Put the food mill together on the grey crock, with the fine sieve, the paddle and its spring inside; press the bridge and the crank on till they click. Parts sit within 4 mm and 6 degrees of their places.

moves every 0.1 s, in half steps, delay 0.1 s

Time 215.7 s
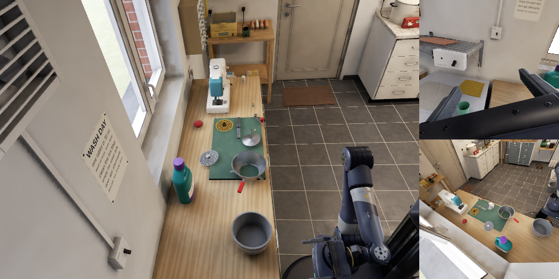C545 R559753348400507497495458591110e621715427

hold
B500496500
B500486500
B499472500
B499459500
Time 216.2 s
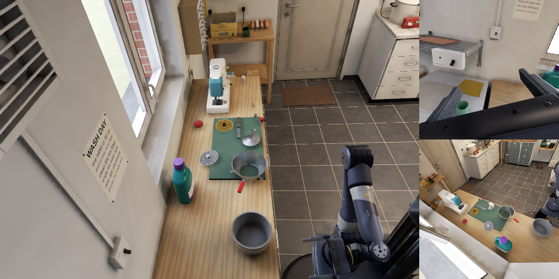C545 R559753352400507497495458590110e621715429

B499450500
B499444499
R500500500 B498440499
B498439500
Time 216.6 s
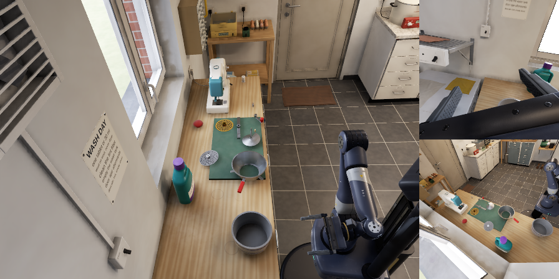C545 R564753378400507497495458591110e626715456

B498442500
B499450500
B499461500
B500472500
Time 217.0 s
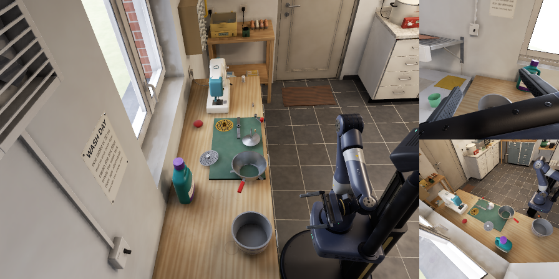C545 R568753400400507497495458591110e630715478

B500486500
B501493500
B502488500
B505477500
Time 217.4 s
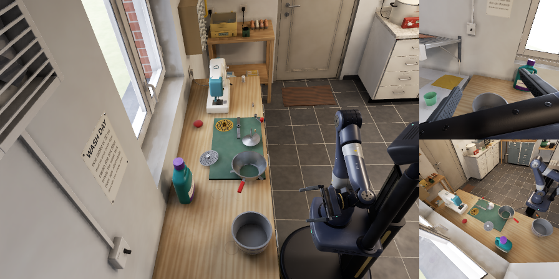C545 R569753403400507497495458590110e631715482

B507466500
B509457499
B511449499
B512443500
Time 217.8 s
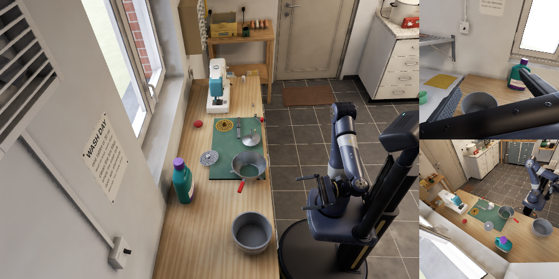C545 R568753420400507498495458591110e630715496

B513438500
B514435500
B514435500
B513437500
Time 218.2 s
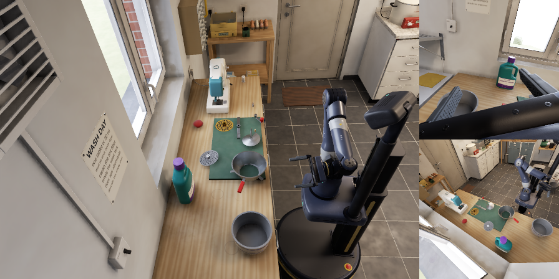C545 R566753452400507498495458591110e628715530

B512441500
B511447500
B510453500
B508462500
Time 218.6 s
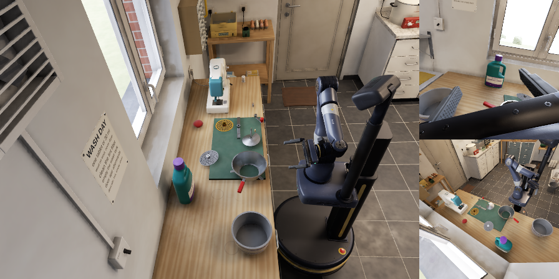C545 R565753474400507497495458591110e627715549

B506472500
B504482500
hold
hold
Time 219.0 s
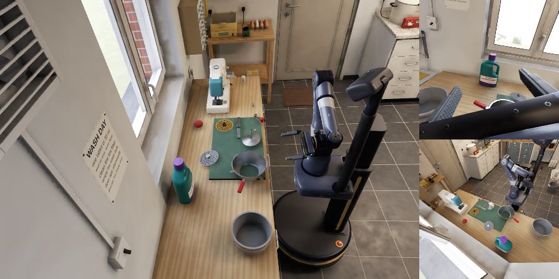C545 R565753485400507497495458591110e627715562

hold
hold
hold
R496508502500502497460
R490520502502502494460
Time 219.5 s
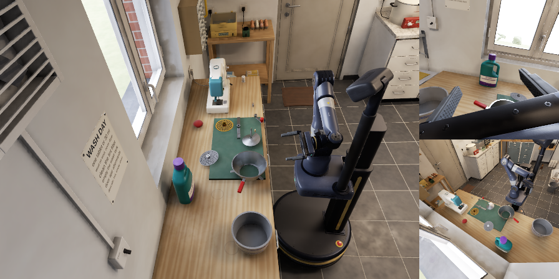C545 R565753484400507498495458591110e627715563

R482536503504504490460
R473554503503508484460
R465572504504510480460
R459586504505510476460
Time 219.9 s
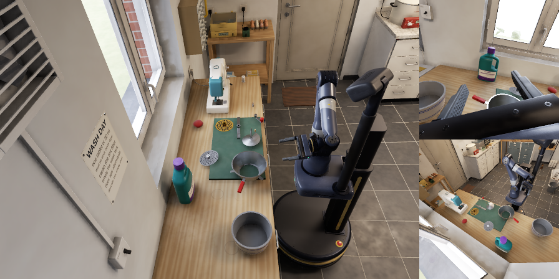C545 R561760485401514501495457590078e631712557

R457594507505512473465
R455598506504512471500
R454600504504512471500
R455600506504512471500
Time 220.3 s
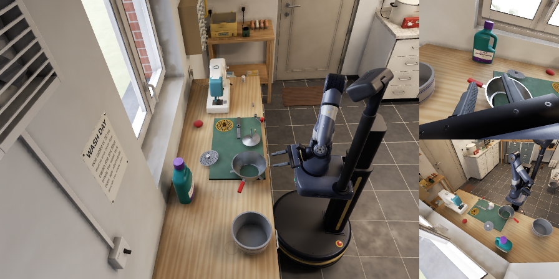C545 R550783486407535512494454589037e631705531

R458594506501510472500
R461590505500508473500
R465578504501508477500
R473562503500506482500
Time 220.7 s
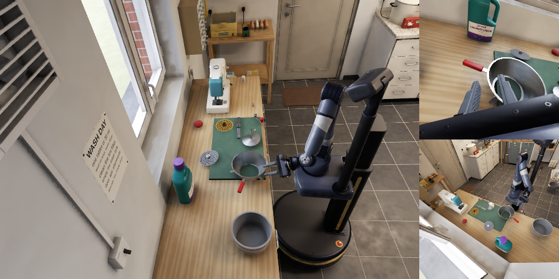C545 R541803487417553519492454588034e619705513

R482542503501504487500
R489524504499502492500
R496510502
R500502503
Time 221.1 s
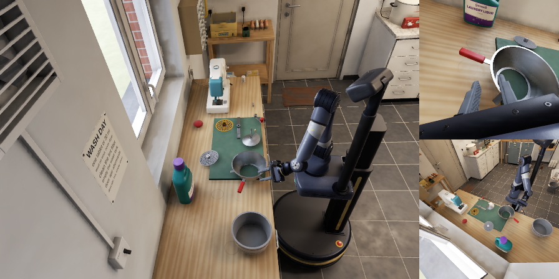C545 R538811487422559522490455589034e614706508

hold
hold
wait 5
R495506509
R487514515
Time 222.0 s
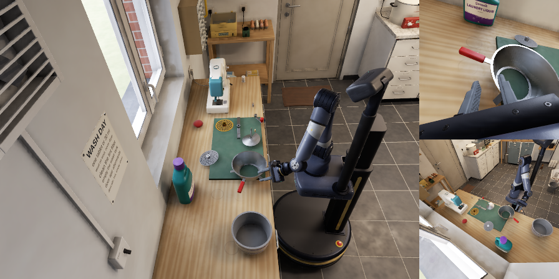C545 R537812488423559522490455589034e613706508

R477524520
R469530523
R465534522
R463532518
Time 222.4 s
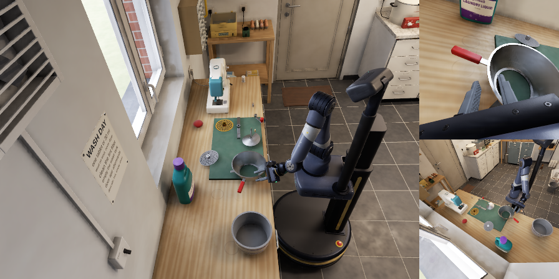C545 R531818492423560522490455589034e605708503

R468524512
R474520509
R482514505
R488508505
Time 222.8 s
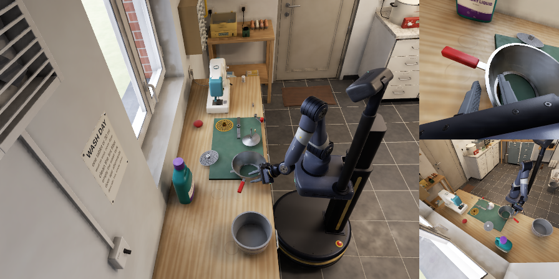C545 R525822493423560522490455589034e599710501

hold
R500500503
R502500501500502500466
hold
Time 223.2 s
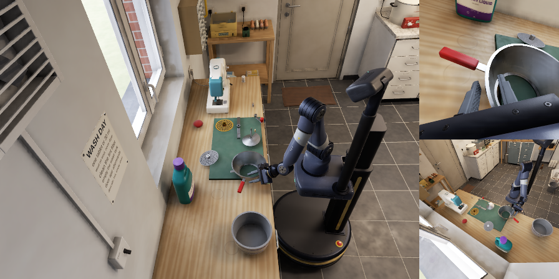C545 R524823494423560522491455589028e597711500

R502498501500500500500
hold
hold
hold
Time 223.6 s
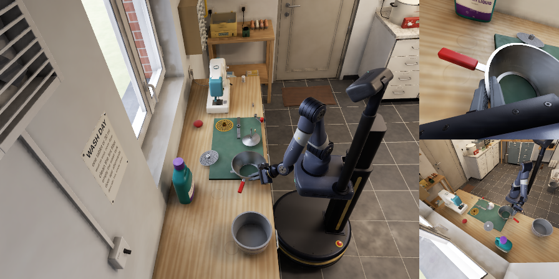C545 R524823494423559522491455589007e597711500

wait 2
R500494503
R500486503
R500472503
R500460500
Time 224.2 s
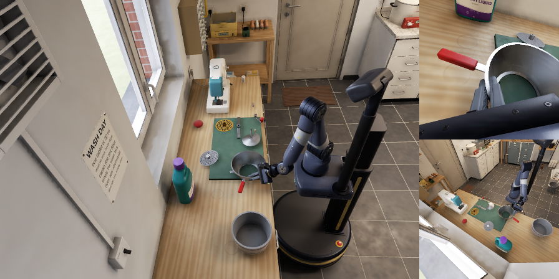C545 R524821494423560522490455589007e600710502

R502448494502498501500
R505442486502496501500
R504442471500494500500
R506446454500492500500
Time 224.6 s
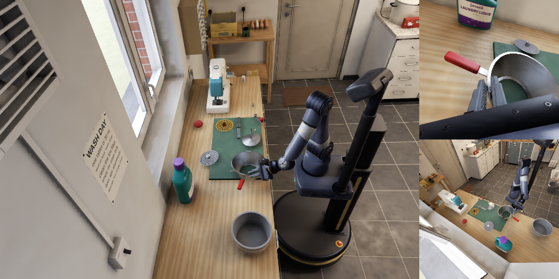C545 R525812492422559521489455588012e607707507

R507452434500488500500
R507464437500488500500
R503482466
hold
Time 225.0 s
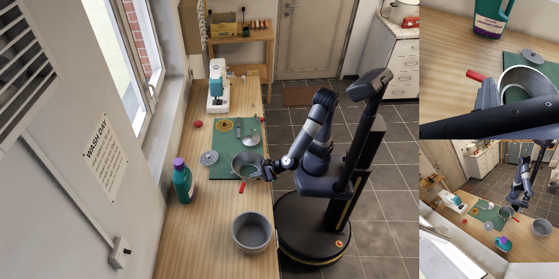C545 R526802480421560515483455587000e614705510

hold
R508506507500500500534
R517512515500502500500
R527522527
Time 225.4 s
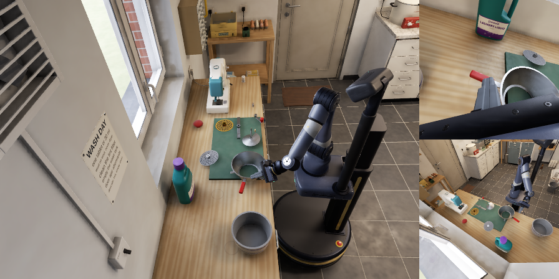C545 R527802479421560515482455587001e614705510

R538534536500504500500
R542538540500504500500
R542536537498504499500
R533528529498504499500
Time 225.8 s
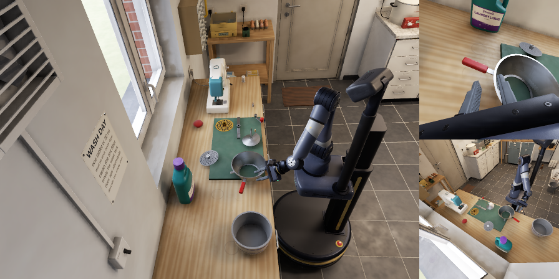C545 R534808486421559517484454588034e615705510

R521518518
R509510511
hold
hold
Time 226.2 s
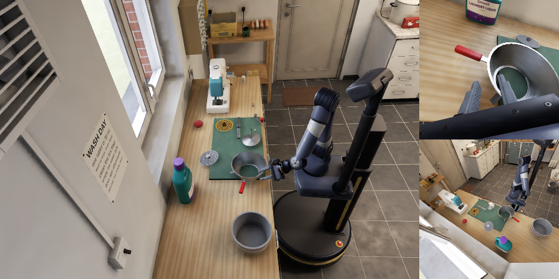C545 R539813490422560518485455588034e615705510

R500498500
hold
R499500502
R493506502
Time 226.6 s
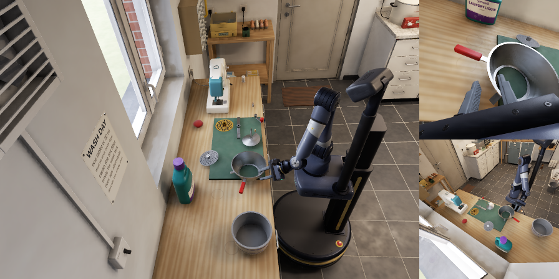C545 R539813490422560518486455588034e615705510

R485512505
R474520509
R465526512
R461528511502500501500
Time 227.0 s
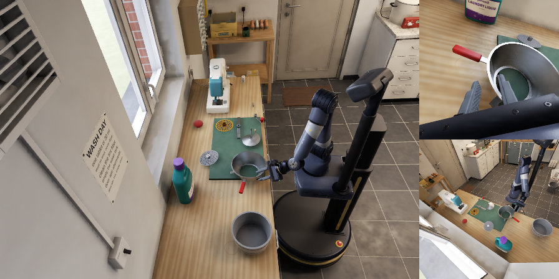C545 R535815491422560518486455588034e611706507

R465526509
R469524508
R475518507
R483512507499500502500
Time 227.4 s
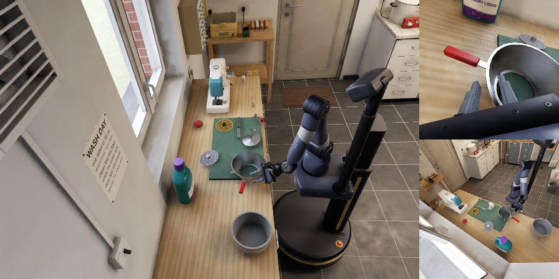C545 R528821492422560518486454588034e600709502

R490508505
hold
hold
hold
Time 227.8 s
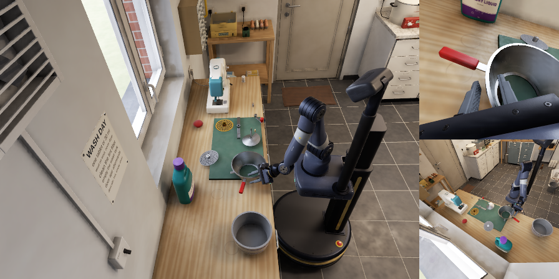C545 R525823493421559518486455588034e597711500

R502498501500500500466
hold
hold
R500500503
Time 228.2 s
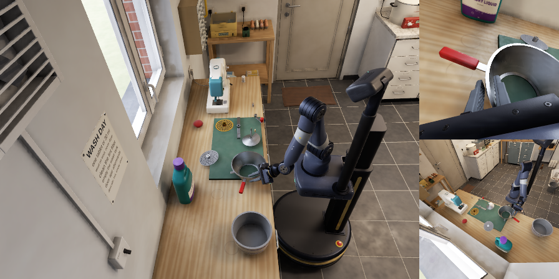C545 R525823493421559518486455588015e597711501

hold
hold
hold
hold
R500494500
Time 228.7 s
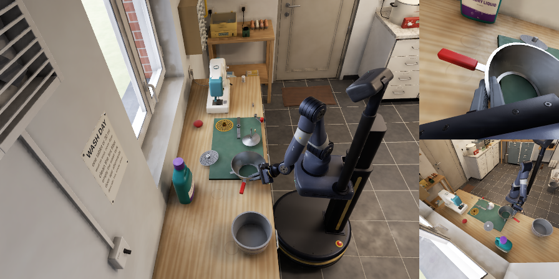C545 R525823493421559518486455588007e597711500

R500484500
R500468503
R500454503
R502448501
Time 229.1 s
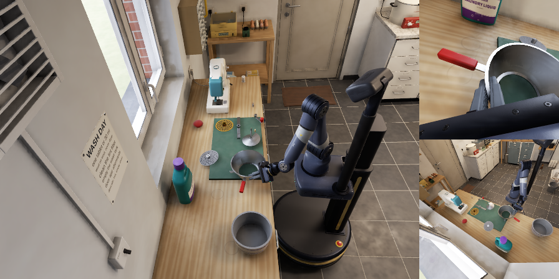C545 R525818493422560518486455588007e603708505

R502452501
R500462500
R499476502
R500488503
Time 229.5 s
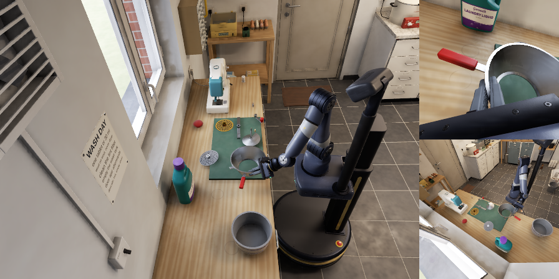C545 R525810493422560518486455588007e610706509

hold
R502498501
hold
R502496501
R503492497
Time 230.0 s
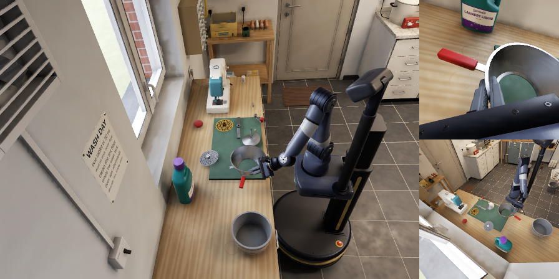C545 R525810493422560518486455588007e611706510

R502486489503498503500
R504480474502496501500
R506472457502492501500
R509464436502488501500
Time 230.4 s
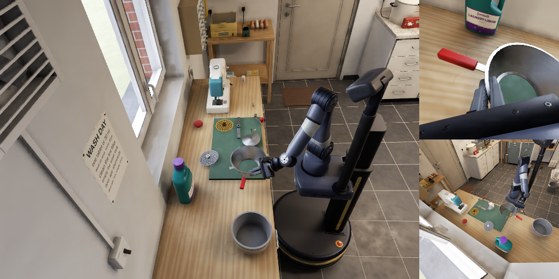C545 R525807489421559516484455588007e612706510

R510462419502484501500
R512464407500482500500
R513468397502482501500
R514476393502482501500
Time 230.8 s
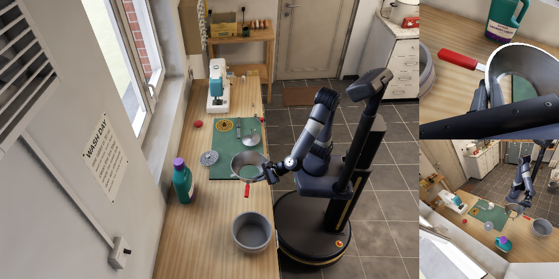C545 R528799470420559507474455585007e615705510

R514484393502480501500
R514490393500480500500
R514496393500482500500
R514498393502482501500
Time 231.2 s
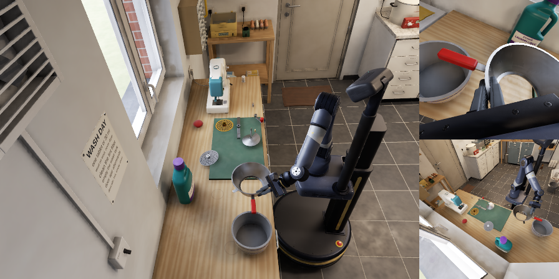C545 R531796446420559496463455581007e613707503

R514498390502480501500
R516498391502480501500
R515498398499482502500
R513498416499486502500
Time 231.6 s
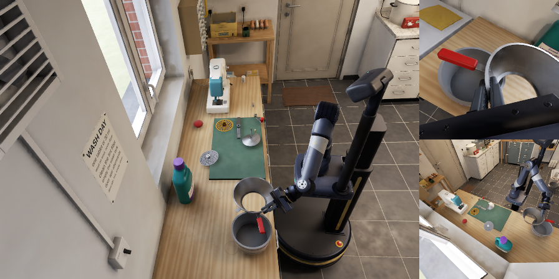C545 R534797422421560486452454575007e610710492

R510498431502488501500
R508496454502492501500
R505496473500494503500
R502498489
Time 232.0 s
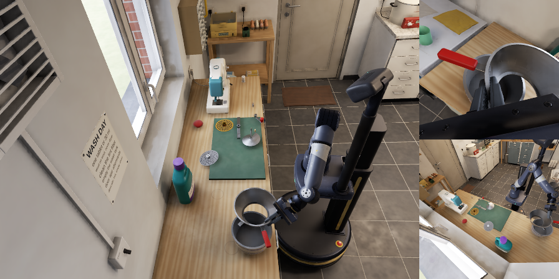C545 R536796409422559480447454571007e609713484

hold
R500496503
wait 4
R500496503
hold
hold
R497496495
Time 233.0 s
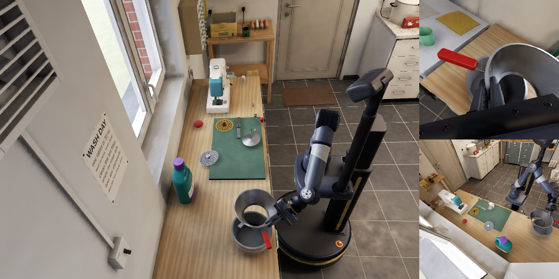C545 R536796408422559479446454571007e609713483

R490498484
R484498470
R482498460499500502500
R480498456
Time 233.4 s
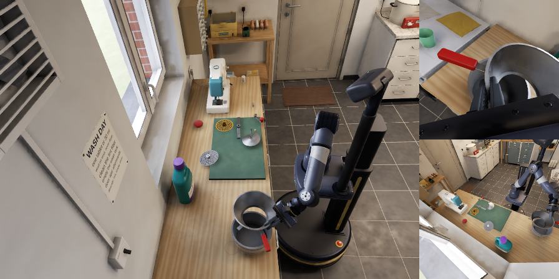C545 R533796402422559479446454571007e607716478

R480502459499502502500
R487518470
R493534481
R497544492
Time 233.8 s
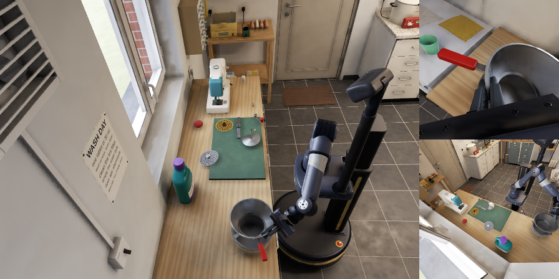C545 R530798395422559479447455572007e604720473

R500544500
R502538504
R502528504
R500518503
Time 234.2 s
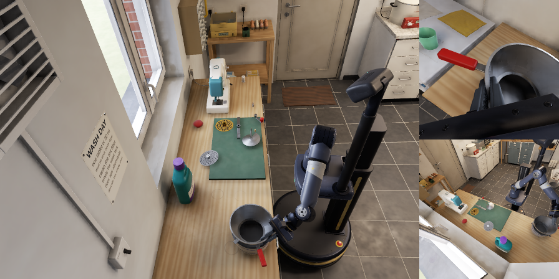C545 R529808393422559479447455572007e602724468

R500508503
R500502503
R500502503
hold
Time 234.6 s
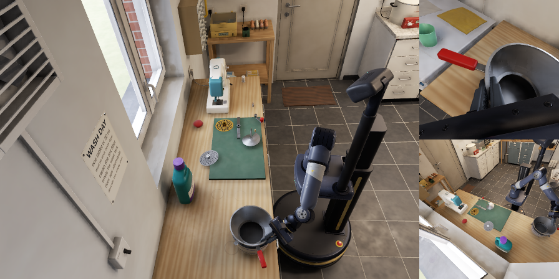C545 R529811393422559479447455572007e602725467

hold
R500498503
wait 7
R500498503500500500515
hold
hold
hold
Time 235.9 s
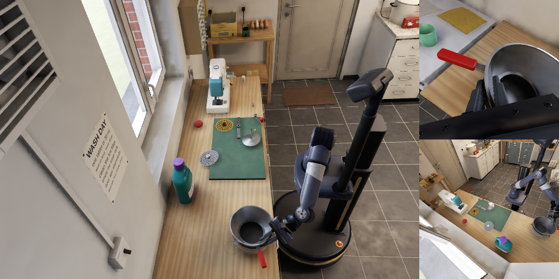C545 R529811394422559479447455572021e602725467

hold
hold
R506496502
R512492505
R522482508
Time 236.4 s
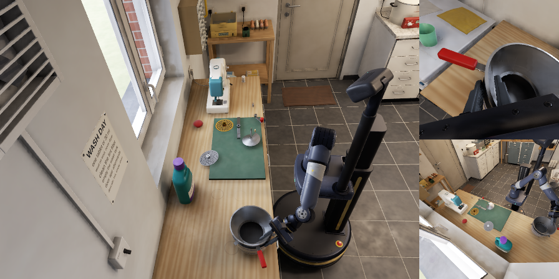C545 R530810394422559479447455572022e602725467

R529472512
R537462522498502499500
R539456534498506499524
R533452550500510497500
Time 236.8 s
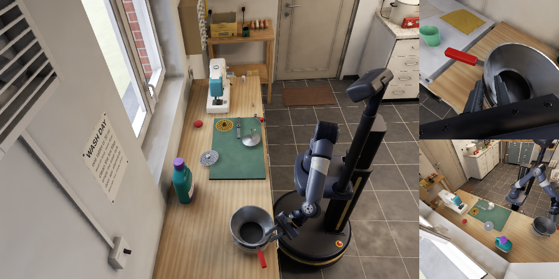C545 R537804397422559479447456573022e606720471

R527454566501514493500
R518456582499518492500
R508462594498522490500
R497468604498524490500
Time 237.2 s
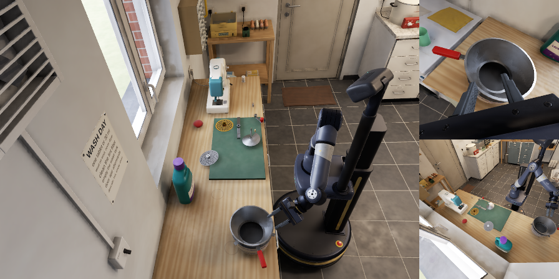C545 R542794415423563489455459579046e612711487

R487476606498526490500
R474488605496526489500
R464498604496526489500
R457506601495524490500
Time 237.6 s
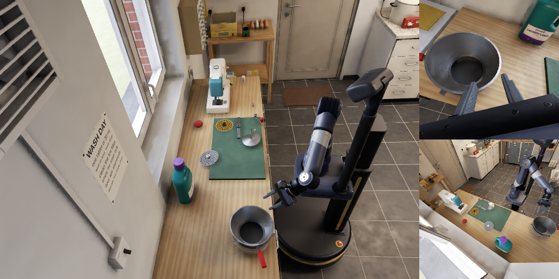C545 R538791434427568499466464587046e614708497

R451512601495526490500
R449514604495526490500
R450514602495524490500
R451514601495524490500
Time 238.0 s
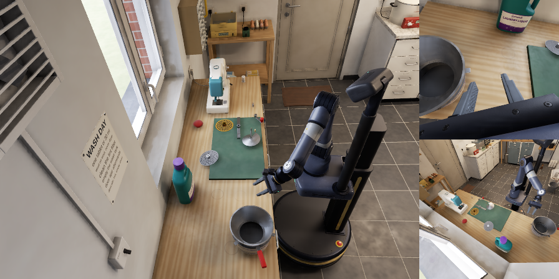C545 R528794456433574510480470593046e613706504

R453512599494526492500
R451512601495526493500
R453512599497524492500
R450514600495524490500
